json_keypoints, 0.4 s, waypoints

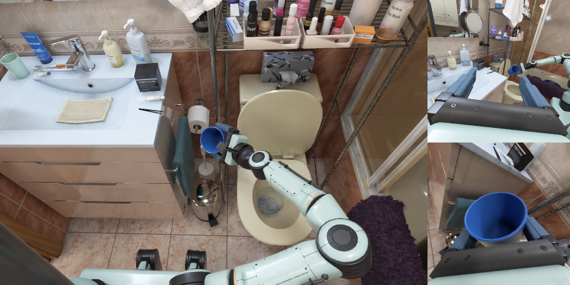R 417 -199 831, 69 62 -38, 64 -27 72, 87. L 229 364 1098, 58 -81 -7, -81 -58 -8, 94. Camera -126 -253 1583, 57 7 -82, 4 -100 -6
{"right": {"points": [334.1, -272.9, 877.1, 382.3, -184.3, 792.8, 451.3, -213.8, 869.5]}, "left": {"points": [159.2, 461.3, 1106.0, 182.7, 331.2, 1093.0, 275.4, 396.9, 1102.3]}}

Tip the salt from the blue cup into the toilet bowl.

{"right": {"points": [366.2, -199.0, 953.8, 383.4, -93.9, 880.0, 465.7, -120.9, 925.6]}, "left": {"points": [159.2, 461.3, 1106.0, 182.8, 331.2, 1093.0, 275.4, 397.0, 1102.3]}}
